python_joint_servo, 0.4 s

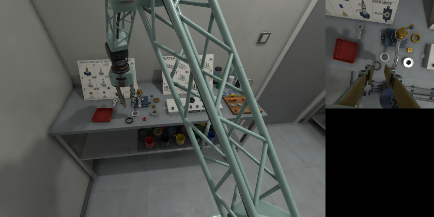R joints -26 41 98 0 41 25, 754 347 135, 0 0 -100, 0 -100 0, 38. Torso joints 143. Camera 61 201 737, 72 -8 -69, -10 -99 0
arm.servo_j([-0.446, 0.708, 1.711, 0.002, 0.717, 0.445])
arm.gripper.move(0.038)
torso.move(0.143)

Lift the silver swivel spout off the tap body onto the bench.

arm.servo_j([-0.354, 0.754, 1.555, 0.001, 0.835, 0.353])
